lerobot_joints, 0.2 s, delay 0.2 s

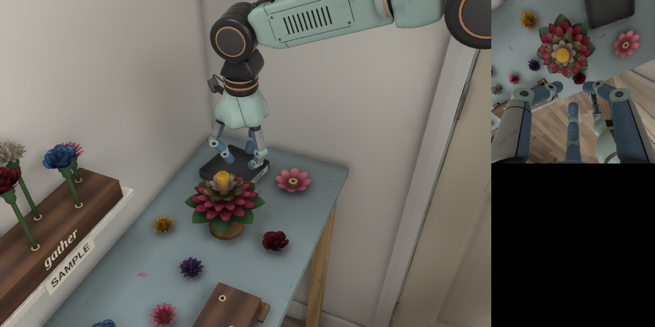R joints -29 38 66 -4 69 153, 532 289 234, 1 0 -100, -55 -83 0, 36, tips 0 -27 147, 22 13 147, -22 13 147. Torso joints 286. Base. Camera -2 716 790, 60 -48 -65, -65 -76 -3
{"j1.pos": -28.6, "j2.pos": 38.4, "j3.pos": 66.1, "j4.pos": -3.9, "j5.pos": 69.1, "j6.pos": 153.4, "grip.pos": 25, "thumb_x.pos": 0.0, "thumb_y.pos": -26.7, "thumb_z.pos": 146.8, "index_x.pos": 22.2, "index_y.pos": 13.1, "index_z.pos": 146.7, "middle_x.pos": -22.2, "middle_y.pos": 13.0, "middle_z.pos": 146.7, "t1.pos": 286.0, "forward.pos": 0.0, "left.pos": 0.0, "turn_left.pos": 0.0}

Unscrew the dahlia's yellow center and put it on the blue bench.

{"j1.pos": -28.7, "j2.pos": 37.1, "j3.pos": 68.0, "j4.pos": -3.9, "j5.pos": 68.2, "j6.pos": 153.4, "grip.pos": 27, "thumb_x.pos": 0.0, "thumb_y.pos": -26.5, "thumb_z.pos": 146.7, "index_x.pos": 23.1, "index_y.pos": 13.8, "index_z.pos": 146.9, "middle_x.pos": -23.2, "middle_y.pos": 13.7, "middle_z.pos": 146.9, "t1.pos": 286.1, "forward.pos": 50.2, "left.pos": 23.4, "turn_left.pos": 0.0}
